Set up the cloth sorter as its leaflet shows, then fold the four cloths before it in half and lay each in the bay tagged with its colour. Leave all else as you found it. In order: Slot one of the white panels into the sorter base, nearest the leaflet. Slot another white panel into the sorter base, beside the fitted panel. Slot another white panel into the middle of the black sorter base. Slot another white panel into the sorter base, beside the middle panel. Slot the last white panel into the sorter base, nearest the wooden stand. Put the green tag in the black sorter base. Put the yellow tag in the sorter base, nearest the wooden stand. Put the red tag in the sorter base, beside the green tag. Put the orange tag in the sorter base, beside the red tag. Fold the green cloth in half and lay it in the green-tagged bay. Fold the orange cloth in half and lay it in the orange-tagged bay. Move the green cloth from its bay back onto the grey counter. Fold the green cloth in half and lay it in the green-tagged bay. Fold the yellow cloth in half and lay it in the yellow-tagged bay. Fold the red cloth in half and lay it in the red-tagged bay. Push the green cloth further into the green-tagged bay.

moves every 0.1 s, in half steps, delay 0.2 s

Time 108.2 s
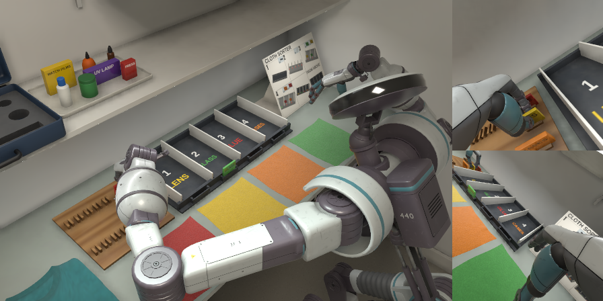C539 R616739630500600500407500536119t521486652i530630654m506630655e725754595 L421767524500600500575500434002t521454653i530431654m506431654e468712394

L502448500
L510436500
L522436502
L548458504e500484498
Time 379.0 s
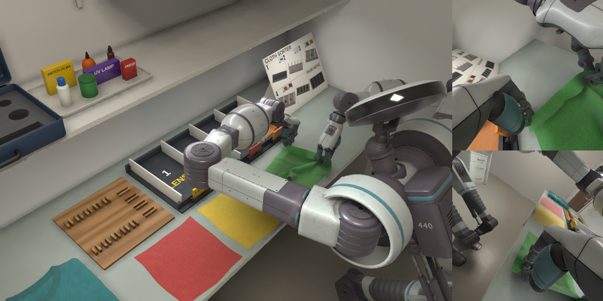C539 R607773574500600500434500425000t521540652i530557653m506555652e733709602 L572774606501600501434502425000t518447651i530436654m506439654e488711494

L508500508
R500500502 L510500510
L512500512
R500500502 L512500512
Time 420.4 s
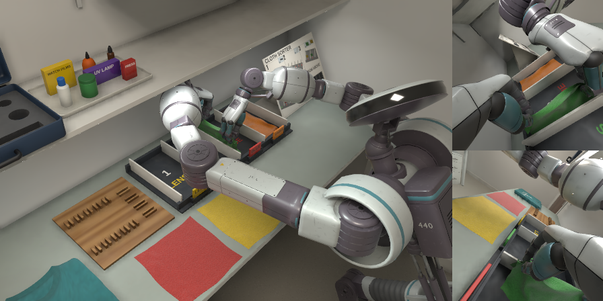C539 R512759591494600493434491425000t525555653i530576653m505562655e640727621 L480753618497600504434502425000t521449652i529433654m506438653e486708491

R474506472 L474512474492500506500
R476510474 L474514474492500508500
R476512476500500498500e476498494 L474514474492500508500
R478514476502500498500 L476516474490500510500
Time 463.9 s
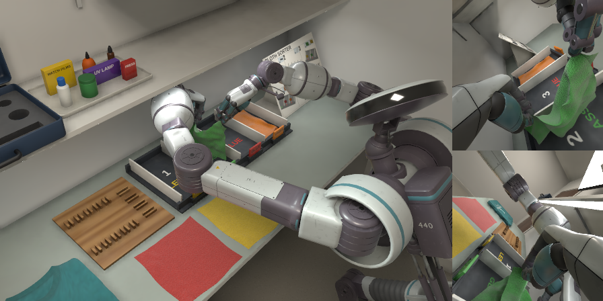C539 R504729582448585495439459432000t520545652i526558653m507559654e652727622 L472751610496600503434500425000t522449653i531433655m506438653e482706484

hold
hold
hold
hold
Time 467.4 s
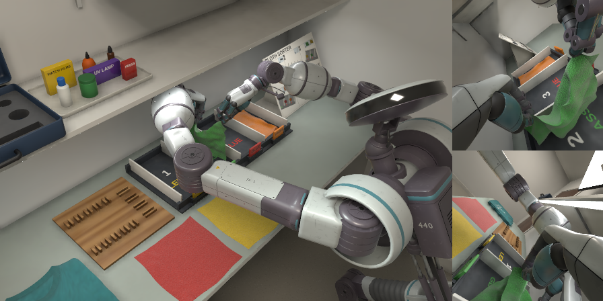C539 R505730582449586495439460431000t520545652i526558653m507559654e652727622 L473751611496600503434500425000t522449653i531433655m506438653e483706485

R506510506500498490500 L520506522
R504516504500496486500 L514514518
R500524500500496482500 L506524508e502502508
R494530494500496482500 L494528498498500500500e500504500
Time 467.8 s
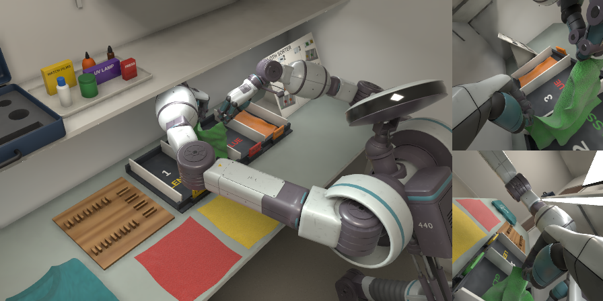C539 R506731583454589494438463431000t520545652i526558653m507559654e651726623 L477752615496600503434500425000t522449653i531433655m506438653e485706489

R488528488500496484500 L486524490496500502500
R484524482500496486500 L482520486496500504500
R482524480500498488500 L482520482494500506500
R482524480502500490500 L482518482494500508500
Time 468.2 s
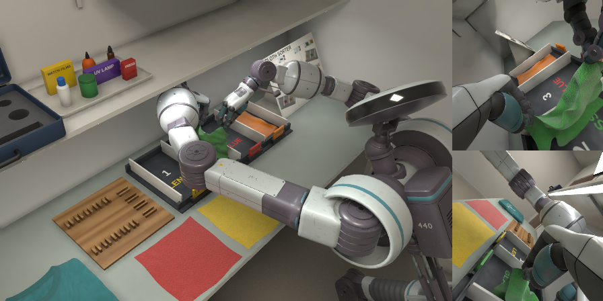C539 R506737582465593493437471428000t520545652i526558653m507559654e645725622 L476757615496600502433498425000t522449653i531433655m506438653e485708490

R482522482502500492500 L484516484492500508500
R482522482502498492500e470492496 L484516484492500506500
R482524482500498490500 L484516484494500506500
R480522480500498490500 L482518484494500506500
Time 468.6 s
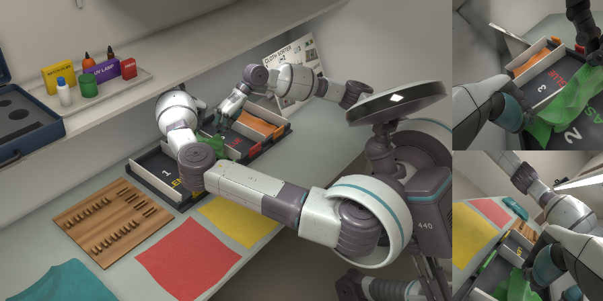C539 R502742578472596493435476428000t520545652i526558653m507559654e639725621 L472761611491600497434492426000t522449653i531433655m506438653e485708488

R480524480500500492500 L482516482492500506500
R482522480502500492500 L482516482492500506500
R484522482500498492500 L482516484494500508500
R482522480500498494500 L482516484494500506500
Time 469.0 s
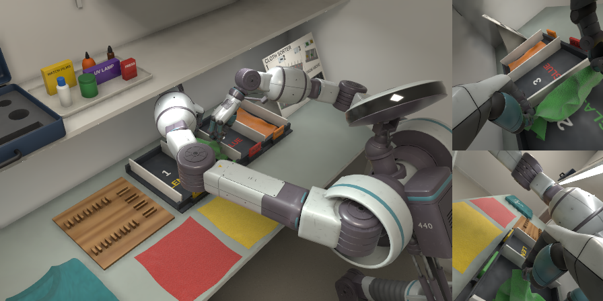C539 R498747574479598493435481427000t520545652i526558653m507559654e632725620 L469765607487599492434485426000t522449653i531433655m506438653e484708488

R480524480498500494500 L482516482494500506500e496494494
R482522480498500496500 L482516482494498506500e496492492
R482520480498498496500 L482514482494498506500
R482520482 L484514482494500506500
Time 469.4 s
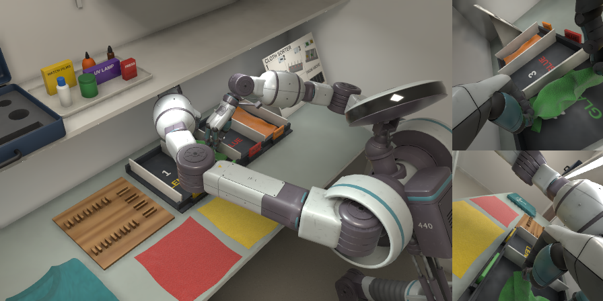C539 R495752570484599493434484426000t520545652i526558653m507559654e626726618 L465768603483598487435479427000t522449653i531433655m506438653e484708487

R482524480498500496500 L484518482494502506500
R482524480496500496500 L482516482494500504500
R482522482e478506492 L482514482494500504500
R484518482498500498500e482502494 L484512484496500504500
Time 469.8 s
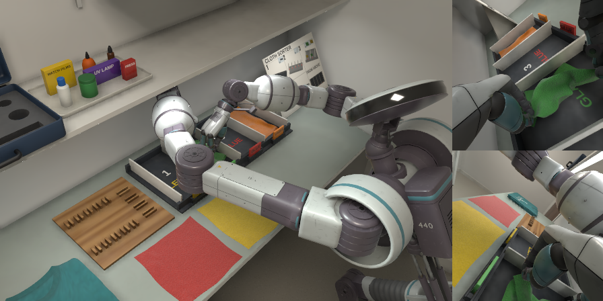C539 R492757565487599491434485426000t520545652i526558653m507559654e621727615 L461771599478596483436473428000t522449653i531433655m506438653e483707485

R486514484498500498500 L488512488496500504500
R490512490 L490508490496500504500
R494510494 L494506492
R498506496 L496504496
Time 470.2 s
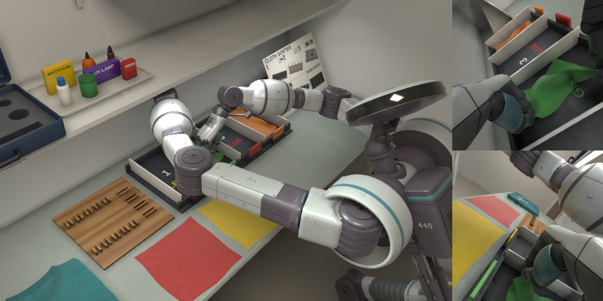C539 R488761561489599489434485426000t520545652i526558653m507559654e617729614 L458774595476595480437469429000t522449653i531433655m506438653e482708484

hold
hold
hold
hold
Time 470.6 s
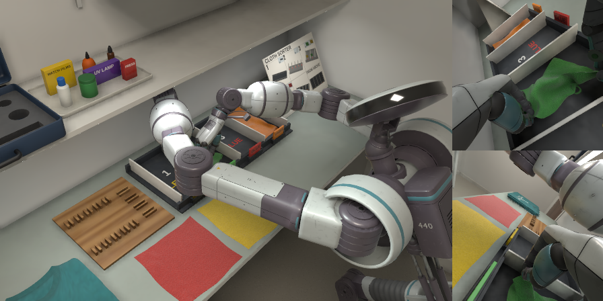C539 R488762560490599489434485426000t520545652i526558653m507559654e616730613 L457774594475595479437468429000t522449653i531433655m506438653e482708484

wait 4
R498498502 L500502500
R500492502500500502500 L500494500502500498500
R504484504500500506500 L500486500506500496500
R508472508500502510500 L502476502510500492500
R512462510502504514500 L504466502512500488500e490494482
R514452512502504518500 L504456504514500486500e490492480
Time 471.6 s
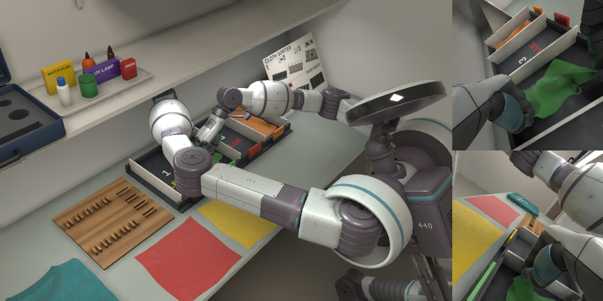C539 R488761561488599489435484426000t520545652i526558653m507559654e617729614 L457773594476595481437470429000t522449653i531433655m506438653e482708483

R516448514502504522500 L504450502516500484500e488496474
R516446516502506522500 L504450502518500482500e488502472
R516446514502506522500 L504450502520500482500
R514444514502504522500e544492512 L504450504520500482500
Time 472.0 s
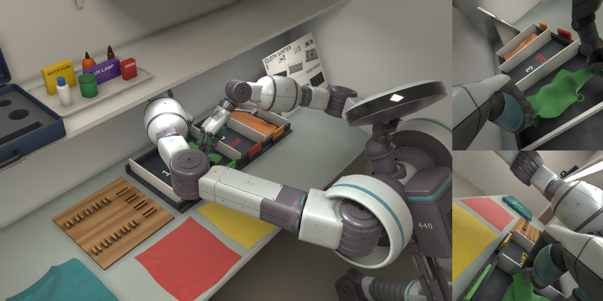C539 R490751564475596491435476428000t520545652i526558653m507559654e625728617 L458765596485599491434484426000t522449653i531433655m506438653e479707478

R514446516502504524500e544494512 L504450504518500482500
R516446516502506522500 L506450504518500482500
R520448516502506520500 L508454502518500482500
R524448514504504518500 L516458502516500484500
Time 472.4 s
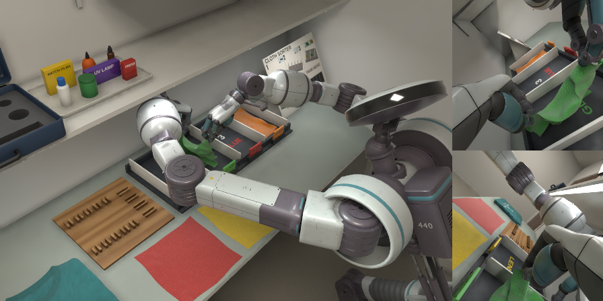C539 R492739567459591494437467430000t520545652i526558653m507559654e634727620 L460754597498600505434502425000t522449653i531434655m506438653e477708473

R530454512504504514500 L528464504512500486500
R538456510502502510500 L540470506510500490500m501507497e494504480
R544460510502502506500 L546474504508500492500e492498480
R546462510504502504500 L548476502508500492500
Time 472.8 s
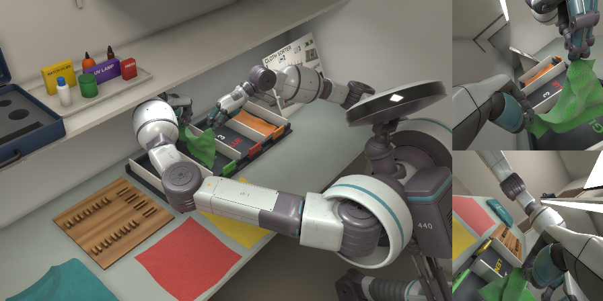C539 R497728570447585497439460432000t520545652i526558653m507559654e643726622 L464745598509598517435518426000t522449653i531434655m506438653e476711469

R546464506504502502500 L550480502508500492500
R548468504 L550482500506500494500
R550474500e546478504 L550486496504500494500
R554484492500498496500 L552492488
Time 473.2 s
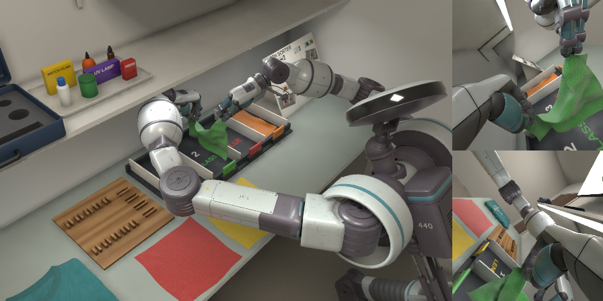C539 R506719572444583500439459432000t520545652i526558653m507559654e652723623 L474739600513596523436526428000t522449653i531434655m506439654e475711465

R556494484500498490500 L554496480
R554500482500498488500 L552500474e490502466
R552502480500498488500 L552498474e490496468
R554502480500498488500 L552498476e492498472
